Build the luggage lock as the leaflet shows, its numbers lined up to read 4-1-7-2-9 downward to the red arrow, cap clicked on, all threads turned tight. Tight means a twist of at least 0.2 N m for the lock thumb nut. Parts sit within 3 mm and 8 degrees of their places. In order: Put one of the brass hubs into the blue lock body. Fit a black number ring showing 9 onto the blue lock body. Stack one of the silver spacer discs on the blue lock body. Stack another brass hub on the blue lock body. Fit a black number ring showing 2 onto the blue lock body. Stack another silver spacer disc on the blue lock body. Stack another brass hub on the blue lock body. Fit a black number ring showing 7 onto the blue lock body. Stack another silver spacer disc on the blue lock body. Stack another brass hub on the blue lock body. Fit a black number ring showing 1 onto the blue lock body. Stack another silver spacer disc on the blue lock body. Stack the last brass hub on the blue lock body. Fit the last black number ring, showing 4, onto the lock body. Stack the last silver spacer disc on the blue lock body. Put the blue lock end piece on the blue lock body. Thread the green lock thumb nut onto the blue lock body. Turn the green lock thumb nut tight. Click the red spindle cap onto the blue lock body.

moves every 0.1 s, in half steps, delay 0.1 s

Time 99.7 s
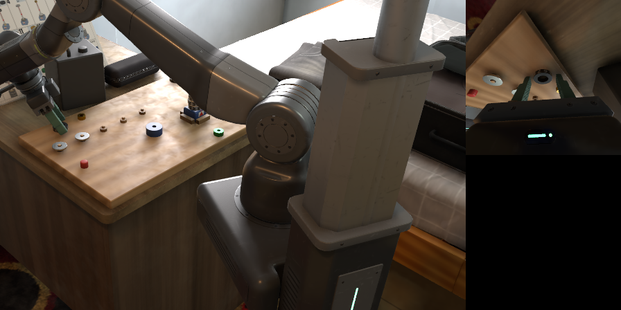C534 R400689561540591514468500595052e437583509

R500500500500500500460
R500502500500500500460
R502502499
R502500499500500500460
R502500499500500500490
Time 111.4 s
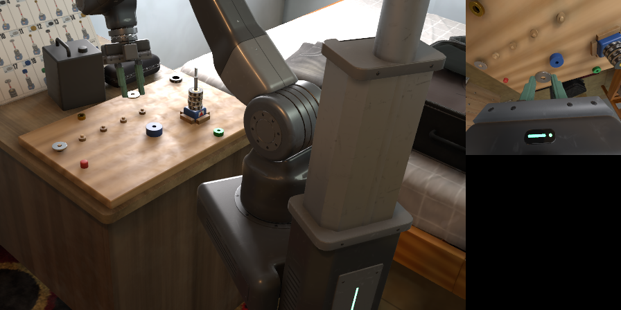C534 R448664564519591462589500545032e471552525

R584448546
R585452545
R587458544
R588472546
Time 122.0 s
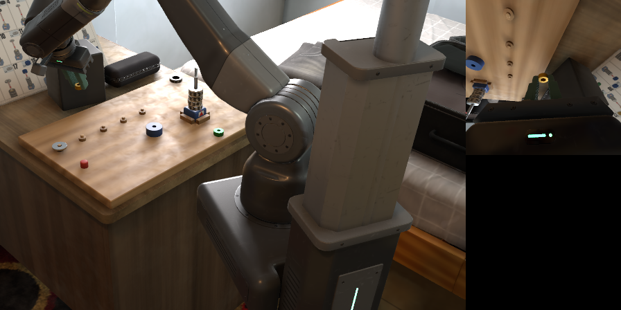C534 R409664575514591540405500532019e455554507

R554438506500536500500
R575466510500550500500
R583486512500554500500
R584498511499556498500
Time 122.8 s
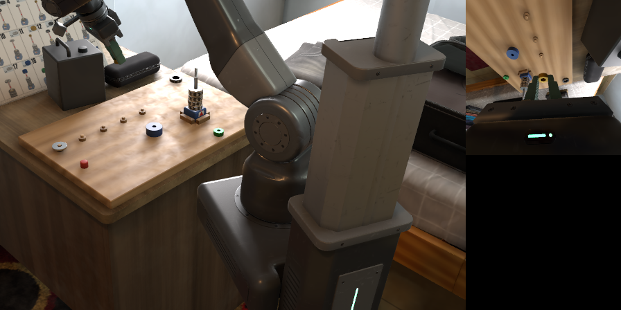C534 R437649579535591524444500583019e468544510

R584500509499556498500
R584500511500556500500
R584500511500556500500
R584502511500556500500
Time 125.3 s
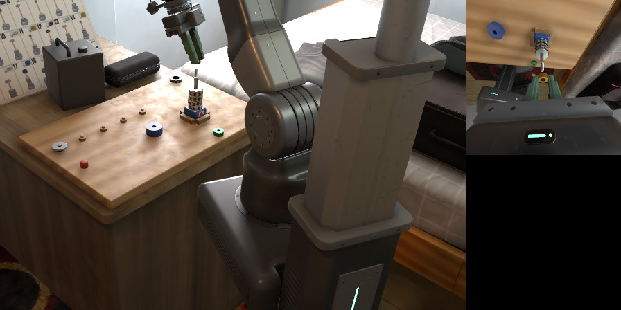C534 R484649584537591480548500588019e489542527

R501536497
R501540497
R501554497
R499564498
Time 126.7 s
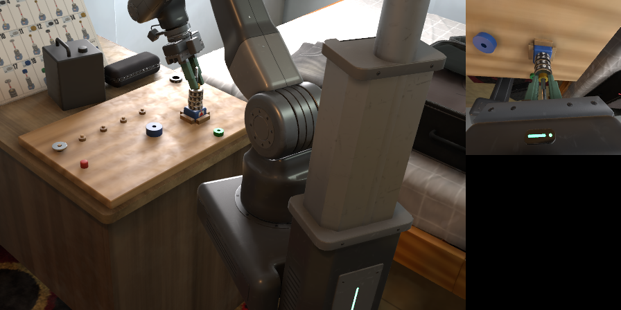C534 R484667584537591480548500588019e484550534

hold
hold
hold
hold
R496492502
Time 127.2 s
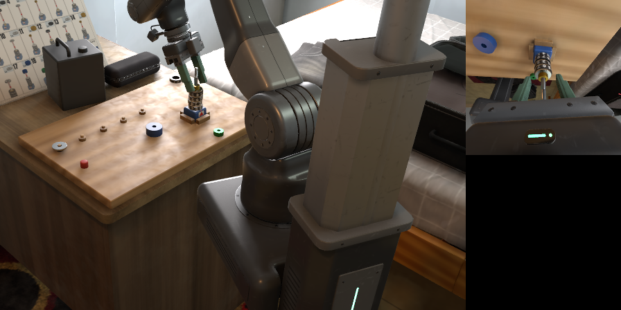C534 R484667584537591480548500588052e484550534

R489476505502500504500
R473468518507500512500
R451474538511500521500
R448498558514500529500
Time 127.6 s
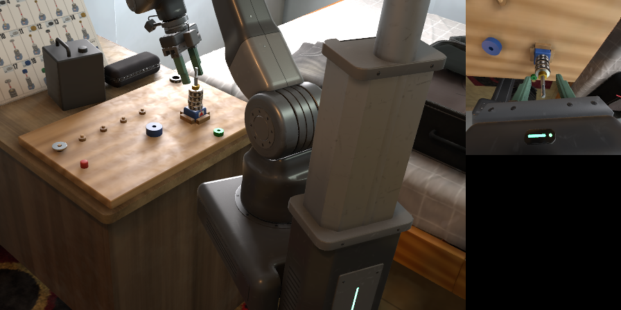C534 R478662588529594484548500588052e485548532

R465524577517500532500
R483540589517500532500
R489548595517500532500
R489550595517500532500
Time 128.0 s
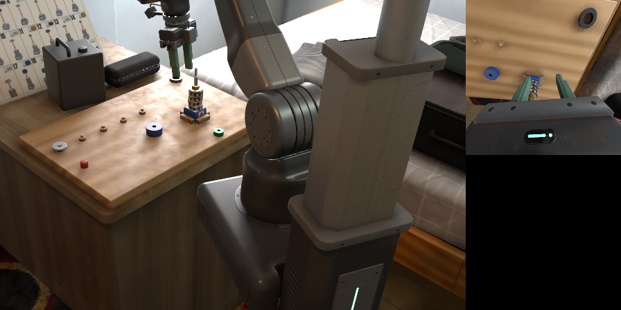C534 R472667604510599495547500588052e487551537

R491550594518500534500
R492548592517500532500
R493546587517500530500
R493540572514500524500
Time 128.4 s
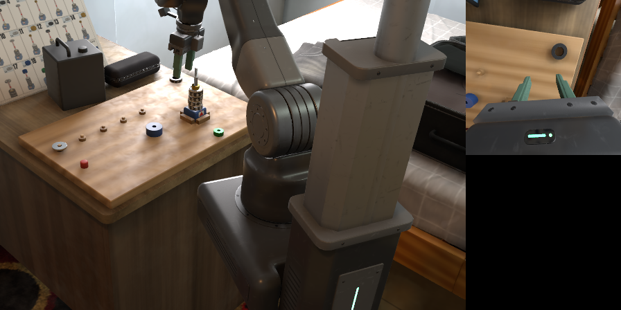C534 R471677624487599507547500588052e491561548

R496528549509500518500
R498516527506500510500
R500506511
hold
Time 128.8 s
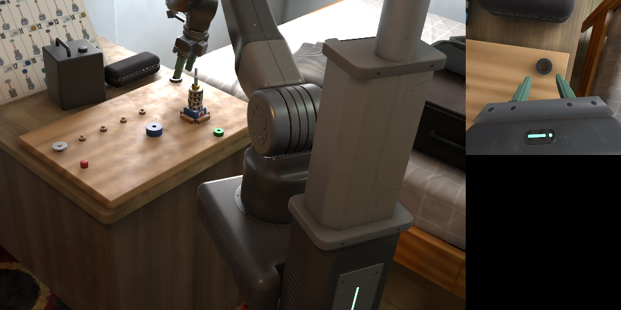C534 R470683634476596513548500588052e495569555

hold
hold
hold
R497500499497488493500
R496500502494476485500
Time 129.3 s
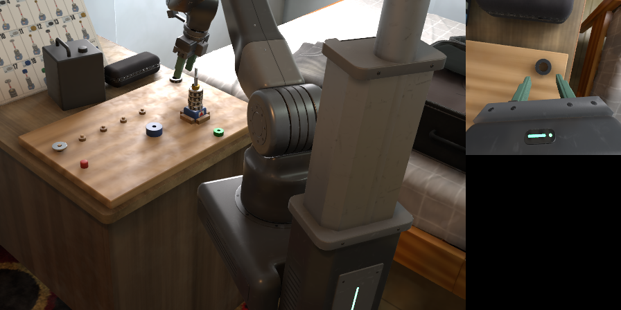C534 R470682634477596512547500588052e495569555

R494502502491466478500
R494502502490458471500
R491500504493456468500
R492500506497456467500
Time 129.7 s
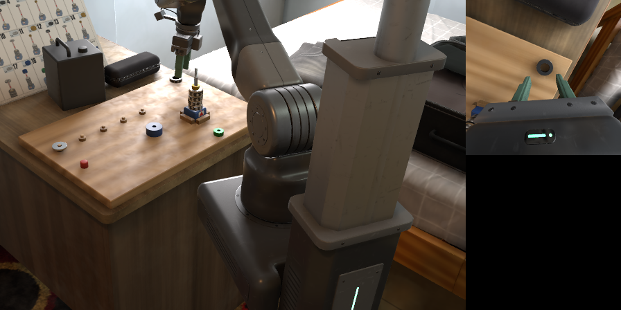C534 R469682635492600502521500598052e490575557

R493500505499456466500
R493500503502454467500
R493500503504454468500
R494502502506456467500
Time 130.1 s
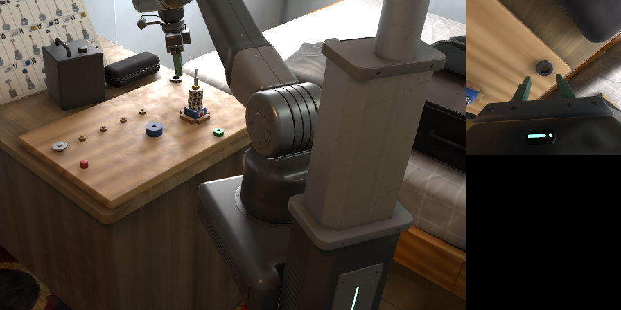C534 R467682637517599503487500599052e482583556

R493502505509458468500
R493500505511462474500
R496500502510472481500
R497500499505482487500
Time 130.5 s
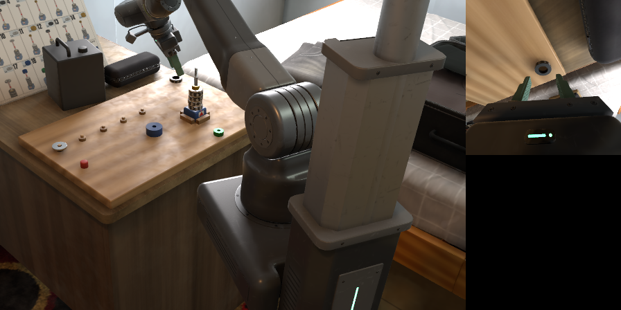C534 R466682638534593516459500591052e475585554

R500500500504490494500
hold
hold
R499502498
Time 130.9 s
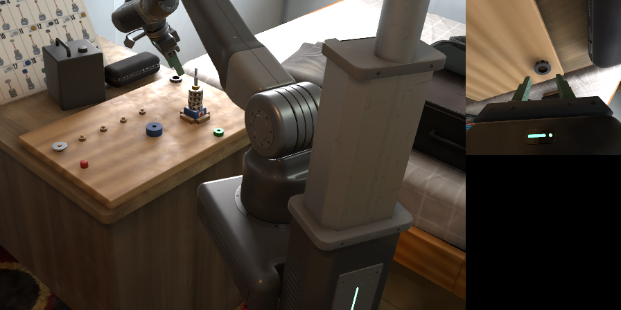C534 R466682638537591520453500588052e474584552

hold
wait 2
R501516497
R500532496
R500536496
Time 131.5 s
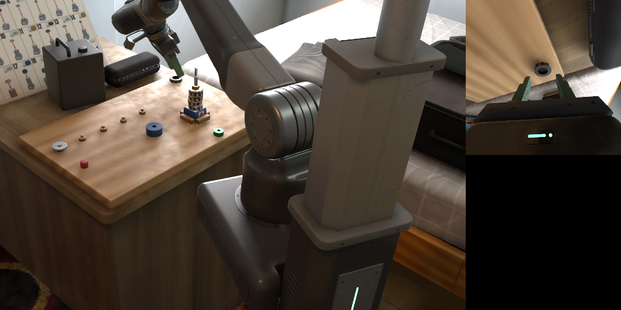C534 R466684638537591520453500588052e474585553

R501528497
R500514500
hold
hold
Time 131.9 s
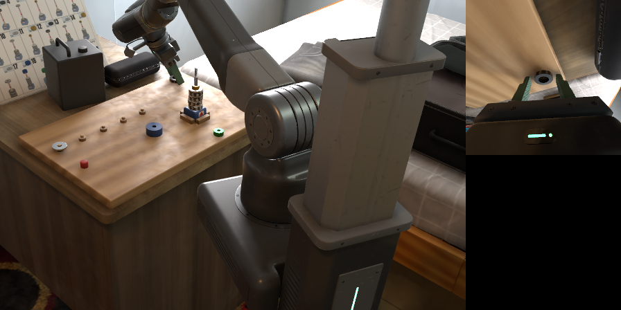C534 R466689638537591520453500588052e473589554

hold
R501502497500500500460
R501502497500500500460
R499500498500500500460
hold
R499500498500500500460
R501500497500500500490
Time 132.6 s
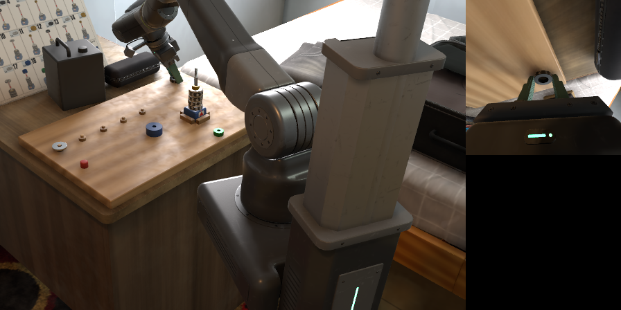C534 R466689638537591520453500588036e473589554

R501492497500500500490
R501478497500500500490
R506464482500496500500
R514452460500490500500
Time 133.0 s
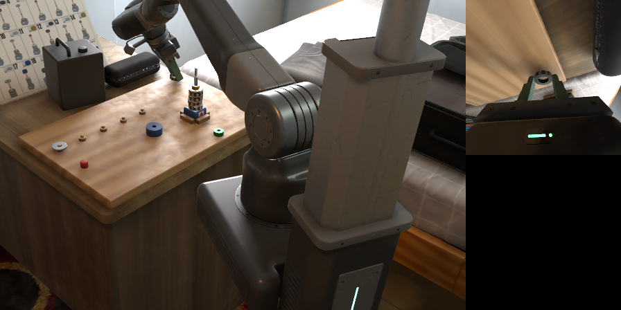C534 R466686637537591520453500588036e473587553

R521444440500486500500
R523440430500484500500
R525436425500482500500
R526434422499482498500
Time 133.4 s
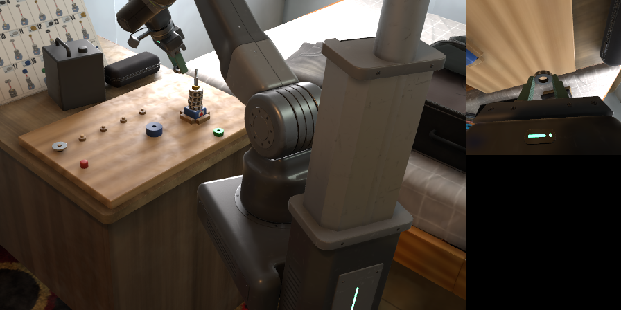C534 R470674624534591524443499582036e477568545

R526436422499482498500
R527436424500482500500
R526436422500482500500
R528440420500482500500
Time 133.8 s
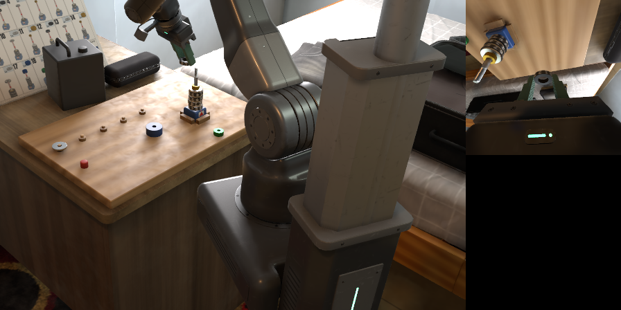C534 R476659608531591529432499574036e484548531

R528450420497482499500
R529464419497482499500
R525480429500484500500
R519492447500490500500
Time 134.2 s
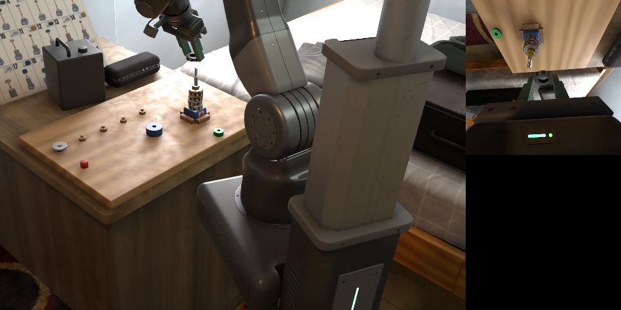C534 R482649589526591533422500562036e493531513

R511500469
R504502490500498500500
hold
R500502500
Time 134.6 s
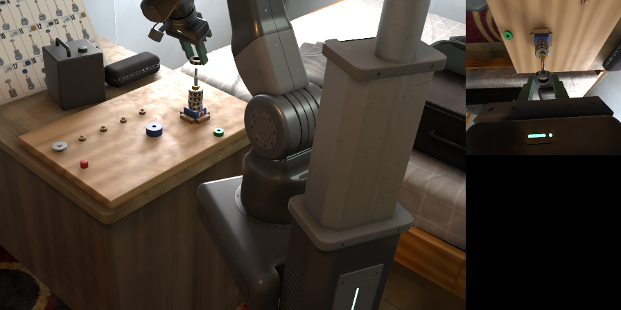C534 R483649585525591534420500561036e495530510

hold
hold
R499520498
R499540498
R500560500
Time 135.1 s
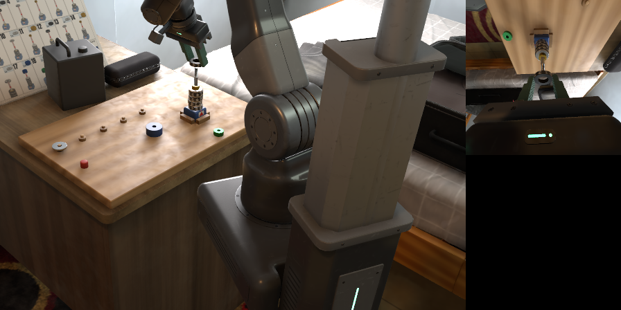C534 R483652585526591534420500561036e494530511

R500570500
R499560498
R499540498
R502526499
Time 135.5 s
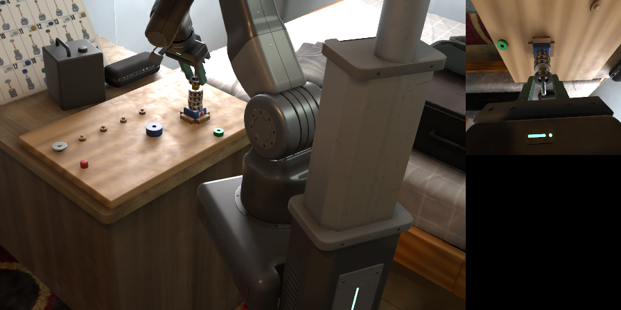C534 R483664585526591534420500561036e489536519

R501520497
R501512497
hold
hold
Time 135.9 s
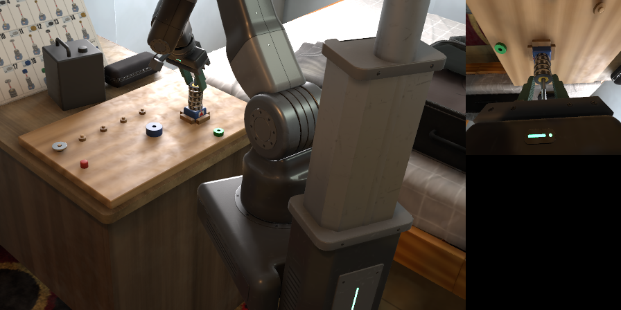C534 R483667585526591534420500561036e488538521

hold
R500502500500500500514
hold
hold
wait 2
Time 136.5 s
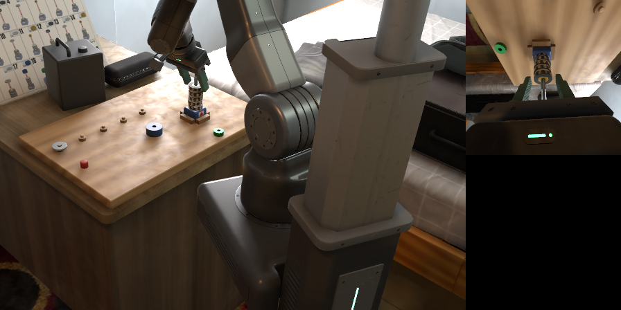C534 R483667585525591534420500561050e488539521

hold
R497492493500504500500
R492476486500510500500
R478468472500522500500
R461474451500538500500
R442488442500550500500
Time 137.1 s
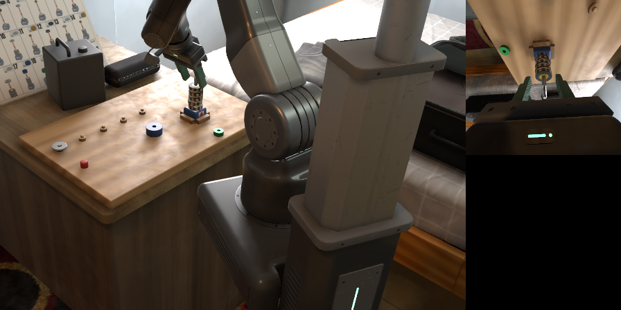C534 R481663582528591531426500567050e487536517

R432504444500556500500
R425516449499558498500
R423524449497558499500
R421526450498558501500
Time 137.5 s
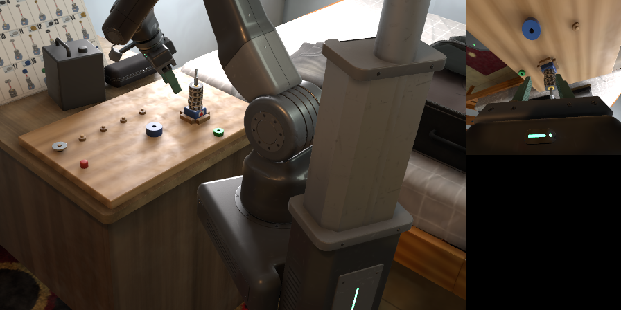C534 R467662571538590518458499591050e477540513

R422526452500558500500
R422526452500558500500
R422526452500556500500
R422526452498556501500
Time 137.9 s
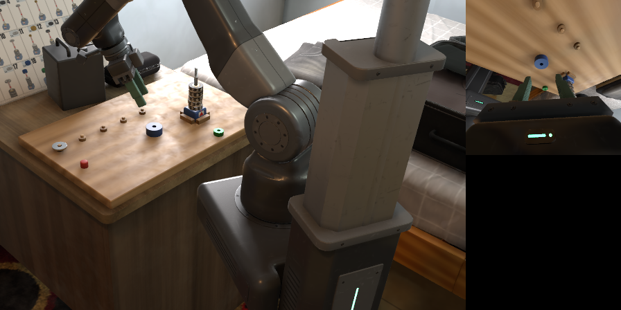C534 R449668561543590501500499600050e465548513

R422526452499558503500
R423524454501558502500
R423524454500558500500
R422526452498556501500
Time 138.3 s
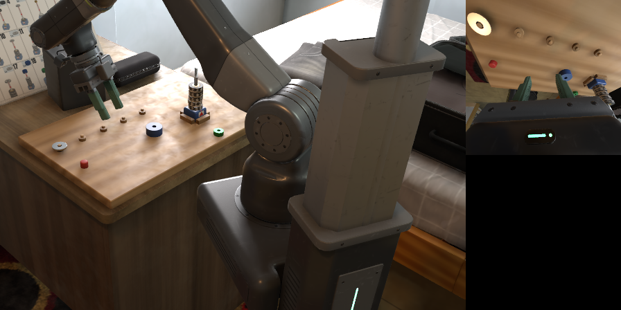C534 R432673550539591483541499591050e456557512

R424526451499556503500
R425524455501556502500
R429522458500554500500
R442520463498544501500
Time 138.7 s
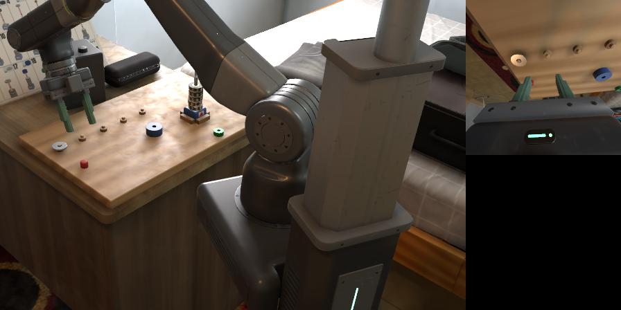C534 R415678540529591469575499566050e449564512

R460514475499532503500
R478508488501520502500
hold
R499502498
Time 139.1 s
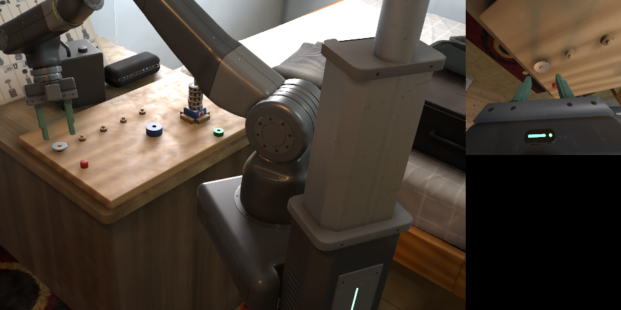C534 R405681535520590462589499546050e446568511

hold
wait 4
R503502501
hold
hold
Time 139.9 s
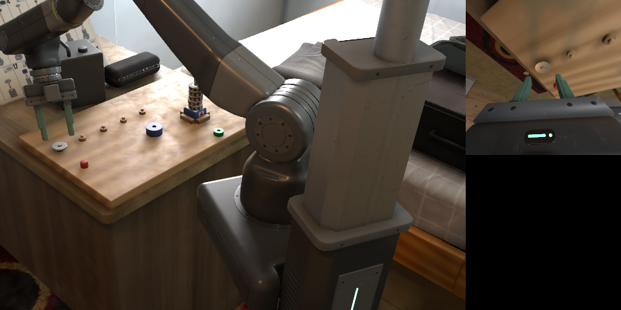C534 R405681535519591462589500545050e446568511

R503500501
hold
R502504499
R501518497
R501532497
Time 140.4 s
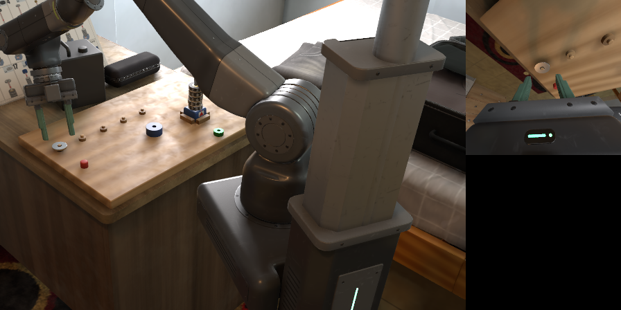C534 R405681535519591462589500545050e446568511

R502534499
R502526499
R502516499
hold
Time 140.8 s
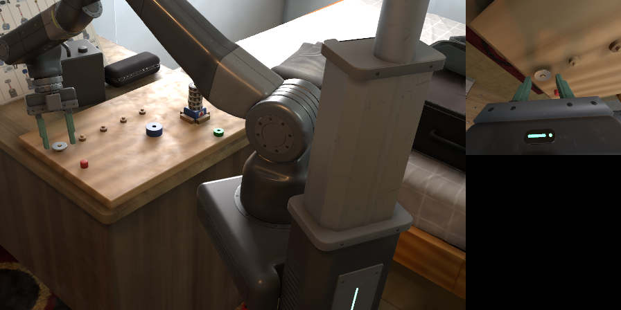C534 R405687535520590462589500545050e444572512

hold
hold
R500500500500500500460
R500500500500500500460
R502500499500500500460
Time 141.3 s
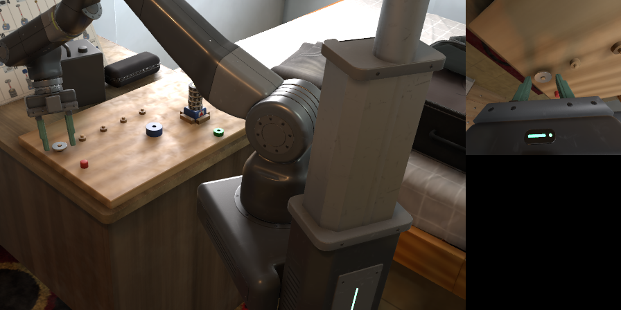C534 R405688535520590462589500545050e444572512

hold
R502500499501500502464
hold
R503492501
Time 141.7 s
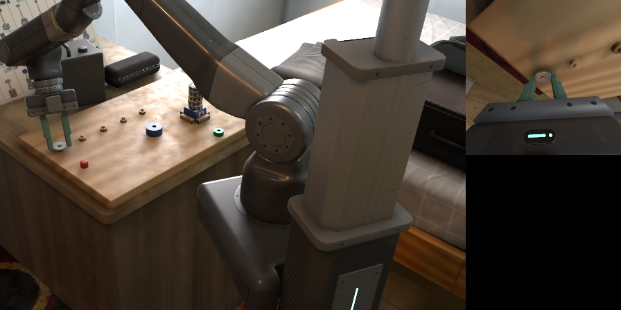C534 R405688535519591462589500545032e444572512

R506478504
R523464514
R551460529
R572458544
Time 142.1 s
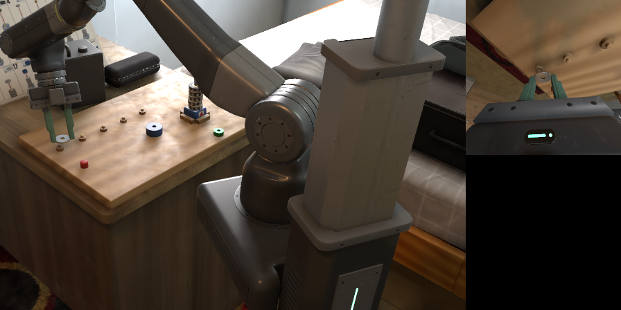C534 R408682537519591463589500545032e447568512

R584458552
R587454553
R587454553
R587454553
